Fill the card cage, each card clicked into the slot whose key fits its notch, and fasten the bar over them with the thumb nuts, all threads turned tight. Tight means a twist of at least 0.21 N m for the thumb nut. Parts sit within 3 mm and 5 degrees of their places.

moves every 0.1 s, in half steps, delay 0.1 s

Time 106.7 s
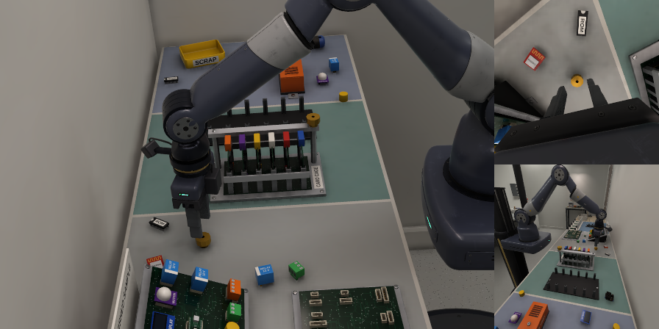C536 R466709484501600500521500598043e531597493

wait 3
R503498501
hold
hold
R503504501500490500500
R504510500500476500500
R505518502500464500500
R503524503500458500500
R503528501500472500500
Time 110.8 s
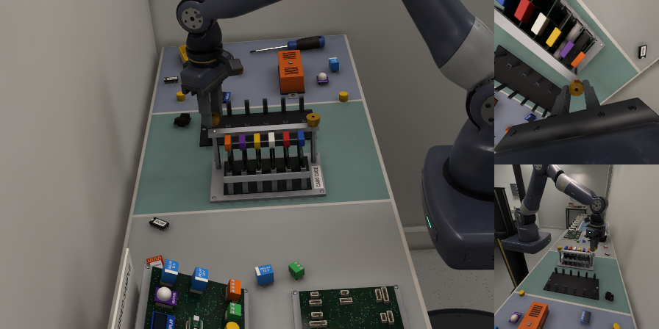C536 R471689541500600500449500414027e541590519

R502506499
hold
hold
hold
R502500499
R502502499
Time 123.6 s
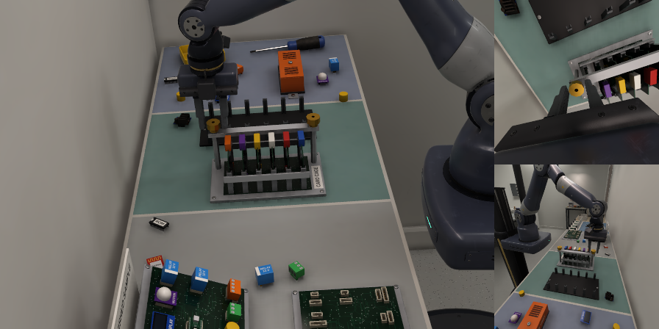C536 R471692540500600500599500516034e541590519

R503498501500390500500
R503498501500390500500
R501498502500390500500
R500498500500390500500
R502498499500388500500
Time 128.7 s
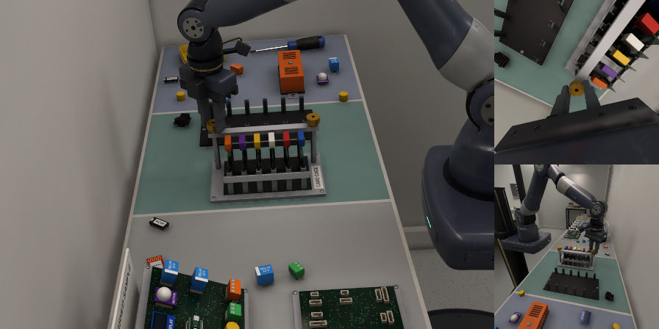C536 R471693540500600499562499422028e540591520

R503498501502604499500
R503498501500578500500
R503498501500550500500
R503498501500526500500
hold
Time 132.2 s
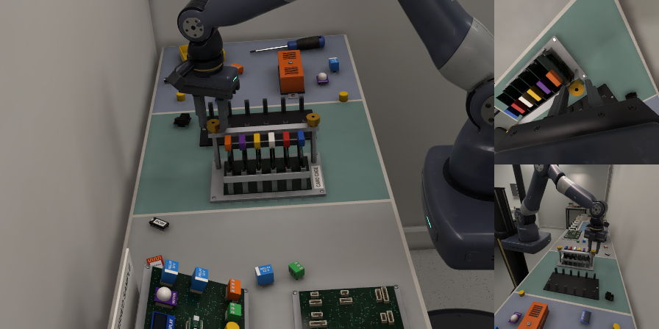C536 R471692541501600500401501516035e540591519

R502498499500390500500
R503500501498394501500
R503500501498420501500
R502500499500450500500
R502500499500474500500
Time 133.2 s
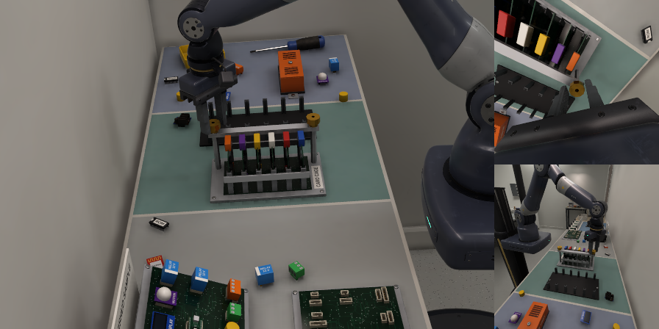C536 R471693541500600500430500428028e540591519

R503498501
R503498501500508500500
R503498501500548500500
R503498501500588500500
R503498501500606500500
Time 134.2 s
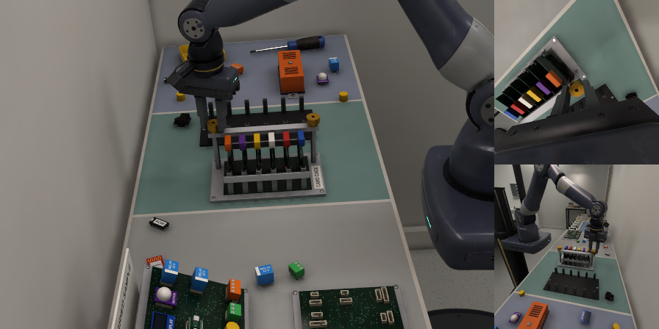C536 R471693541500600500416500555027e540591520

R503498501500612500500
R503498501500610500500
R503498501500610500500
R503498501500612500500
R503498501500612500500
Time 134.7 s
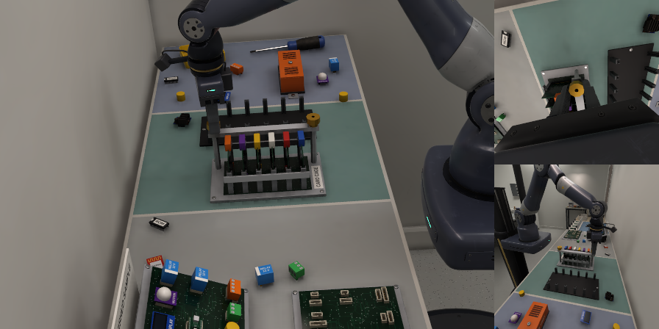C536 R471693541500600500506500600027e540591520

R503498501500610500500
R503498501500610500500
R503496501500610500500
R503496501500612500500
R503496501500612500500
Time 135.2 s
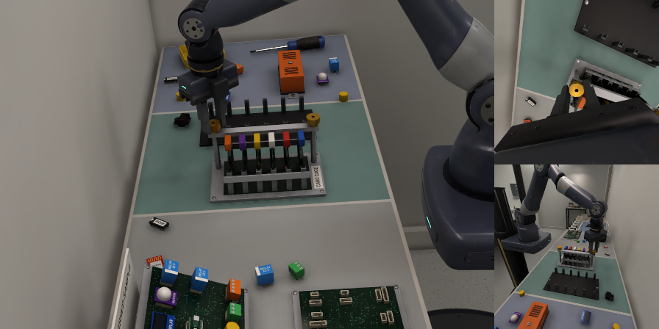C536 R471693540500600499589500545027e540591520

R503496501500610500500
R503496501500608500500
R503496501500608500500
R503496501500612500500
R503496501500610500500
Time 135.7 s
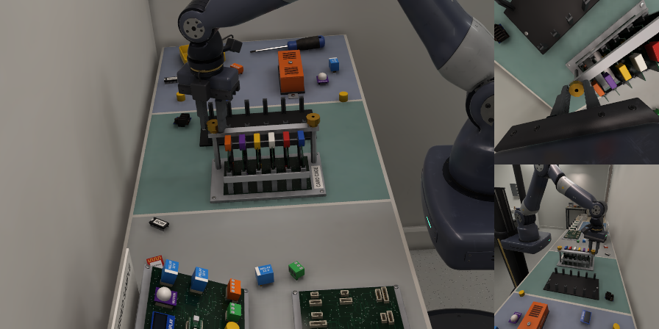C536 R471693540500600499584500445027e540591520

R503496501500610500500
R503496501500610500500
R503496501500606500500
R503496501500580500500
R503496501500550500500
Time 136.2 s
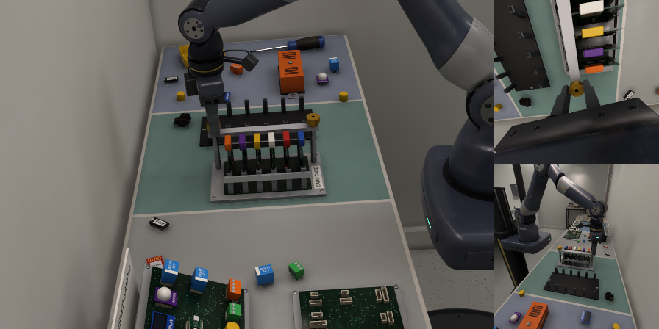C536 R471693541500600499504499400027e541591520

R503496501500524500500
hold
hold
R503496501500500500507
hold
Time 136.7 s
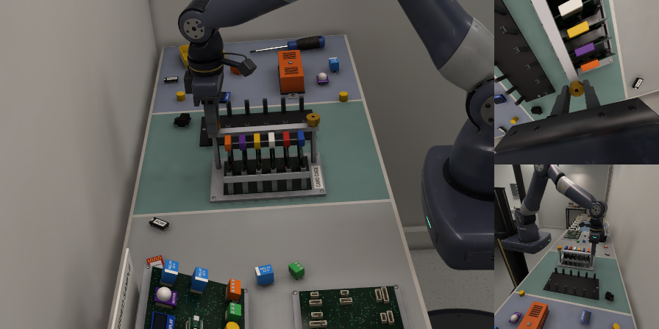C536 R471693541500600500492500400031e541591520

hold
hold
R502500499500492500500
R502500499500458500500
R502498499500420500500
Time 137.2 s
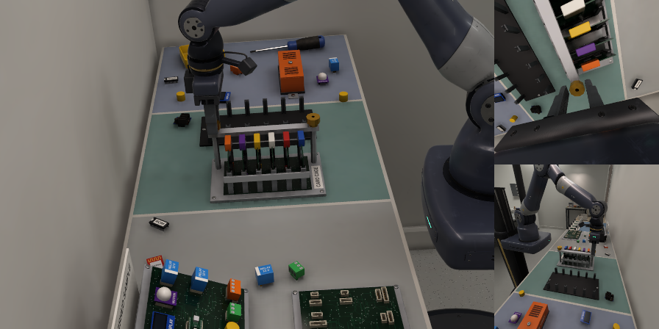C536 R471693541500600500506500400034e541591520

R502498499500400500500
R502498499500392500500
R502498499500390500500
R503498501500390500500
R503498501500388500500
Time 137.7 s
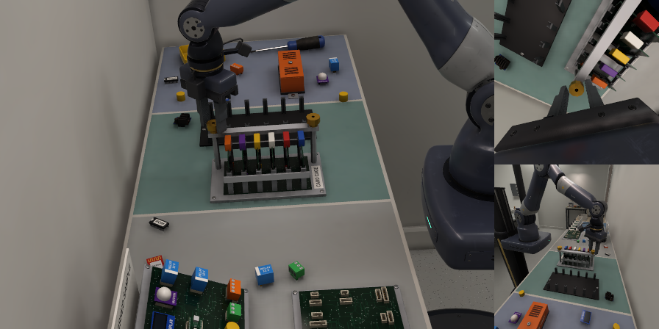C536 R471693541500600500587500451034e541591519

R503500501500388500500
R502500499500392500500
R502498499500392500500
R502498499500390500500
R503498501500388500500
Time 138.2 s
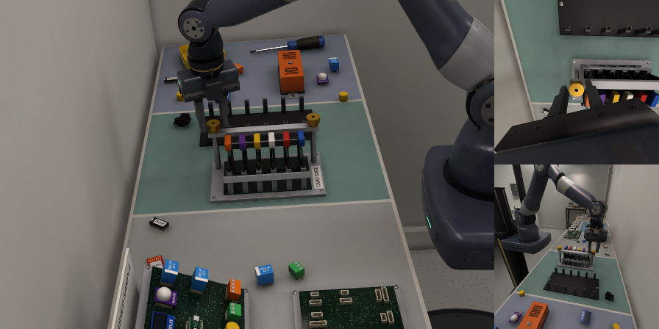C536 R471693541500600500586500552034e541591519

R503498501500390500500
R502498499500392500500
R502500499500390500500
R500500500500390500500
R501498502500388500500
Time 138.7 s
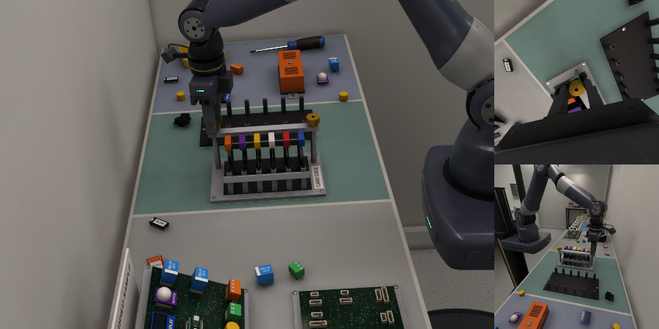C536 R471693541500600500498500600034e540591519

R503498501500392500500
R502498499500390500500
R502498499500394500500
R502500499500420500500
R503500501500448500500
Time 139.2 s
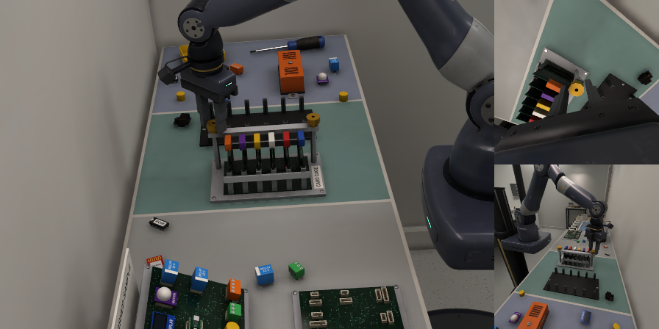C536 R471693541500600500418500557034e540591520

R503500501500476500500
R502498499500492500500
R502498499
R502498499500500500490
hold
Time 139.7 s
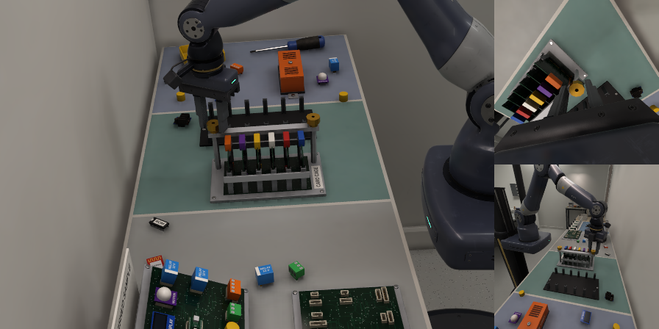C536 R471693541501600499412501547033e540591520

hold
hold
R503500501500508500500
R503500501500544500500
R503500501500580500500
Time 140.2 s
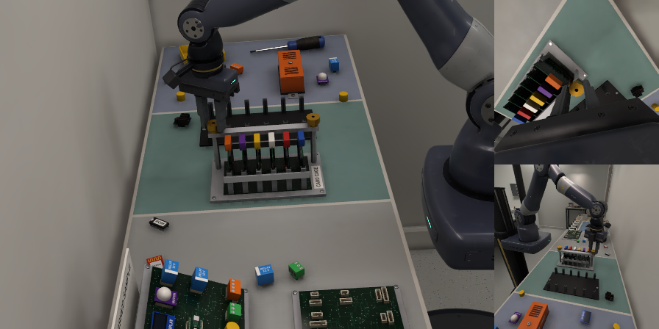C536 R471693541500600500419501559028e540591520

R503500501500600500500
R503498501500608500500
R503498501500612500500
R503498501500608500500
R503498501500608500500
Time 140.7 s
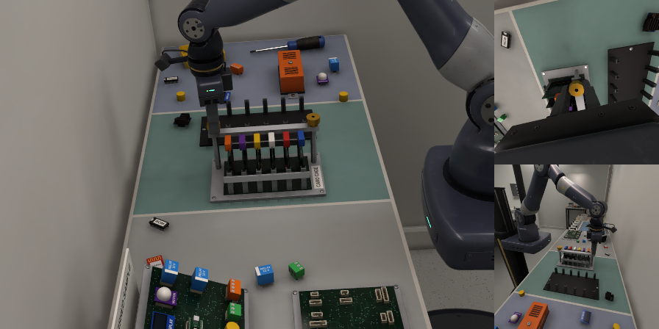C536 R471693541500600499506501600028e540591520

R503498501500610500500
R503498501500612500500
R503498501500612500500
R503498501500610500500
R503498501500610500500
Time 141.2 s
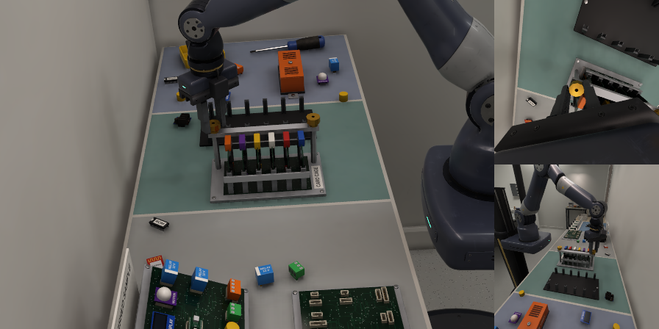C536 R471693540500600499590500544028e541591520

R503498501500608500500
R503498501500610500500
R503498501500610500500
R503498501500610500500
R503498501500612500500
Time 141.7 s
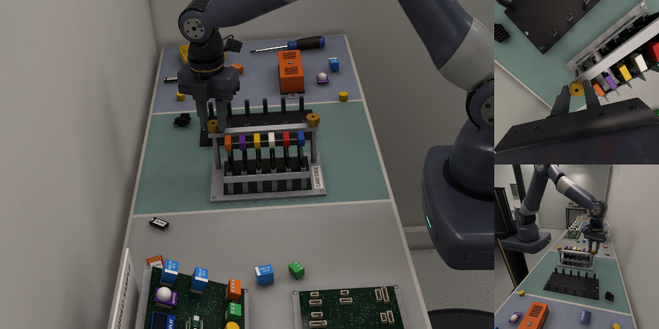C536 R471693541500600500584500445028e540591520

R502498499500606500500
R502498499500496500500
hold
hold
hold
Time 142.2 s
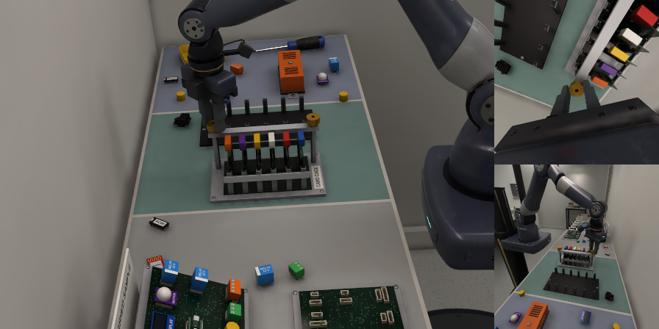C536 R471693541500600500571500430027e540591520

hold
R503500501500500500490
R503500501500500500490
R502500499500500500490
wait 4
R502500499500508500500
R502500499500520500500
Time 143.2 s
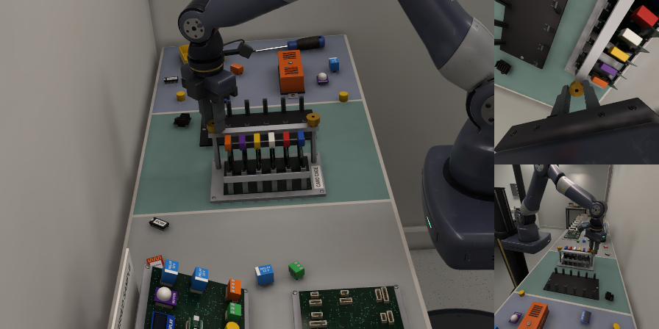C536 R471693541500600500570500429027e540591520

R502500499500526500500
R502500499500524500500
R502500499500516500500
hold
hold
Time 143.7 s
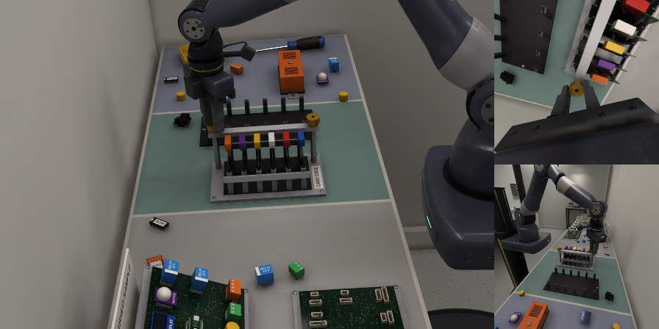C536 R471693541500600500559500419027e540591519

R502500499500504500510
hold
hold
hold
R503492501
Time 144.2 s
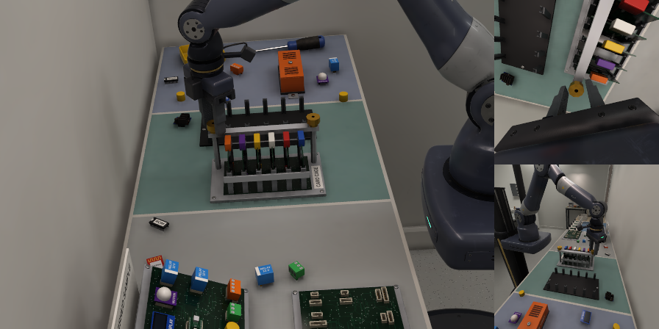C536 R471693540501600500558499419037e540591519

R503476501
R504454500500500500540
R516422498500500500540
R534400493500500500540
R562402489500500500532
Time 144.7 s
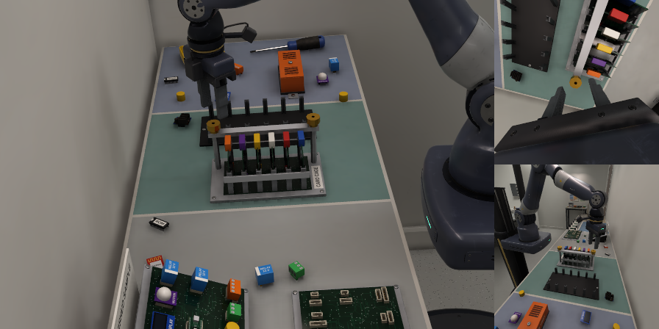C536 R475677540500600500558500419057e548584517

R578416485
R578440485
R568460487
R550474491
R534482493
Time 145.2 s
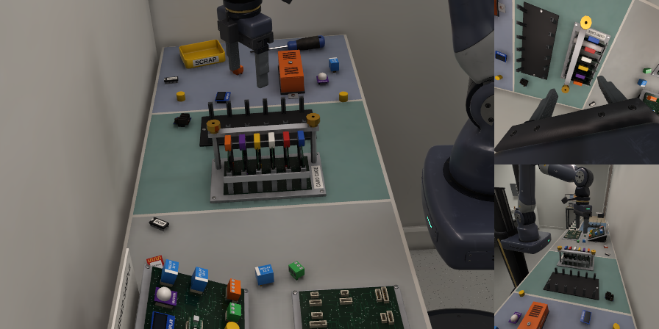C536 R493662536500600500558500418080e568573512

R520490496
R514492499
R508496499
hold
R502498499
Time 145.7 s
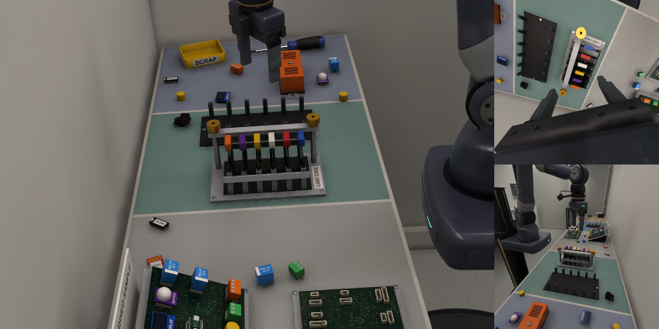C536 R497660536501600500558500419080e571572511

hold
hold
hold
hold
hold
hold
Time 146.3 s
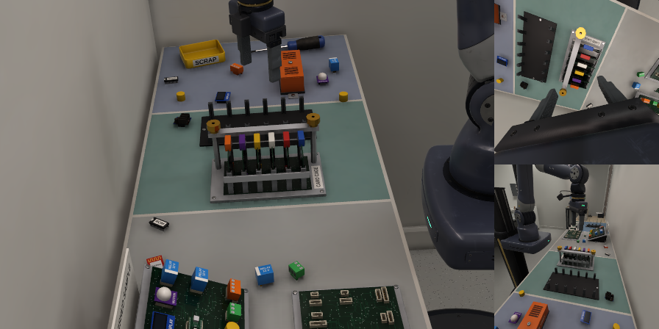C536 R497660536501600500558500419080e571572510

hold
hold
hold
hold
hold
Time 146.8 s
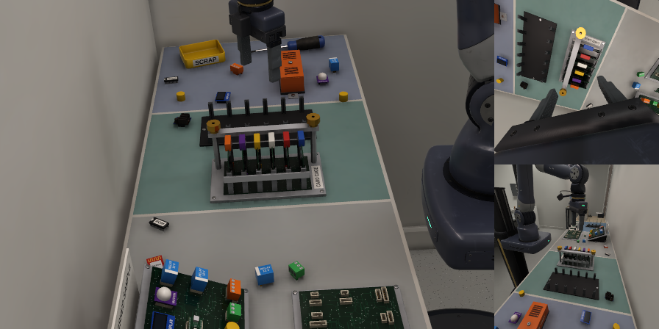C536 R497660536501600500558500419080e571572510

done
